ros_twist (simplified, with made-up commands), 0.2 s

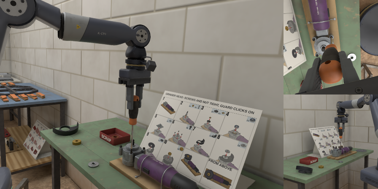R 558 58 251, 1 0 -100, -84 -54 -1, 31. Camera 348 -617 411, 32 93 -17, 95 -32 6

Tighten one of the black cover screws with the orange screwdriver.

twist: {linear: {x: -0.004, y: -0.003, z: 0.000}, angular: {x: 0.02, y: -0.04, z: -2.19}}
gripper: {position: 0.000}
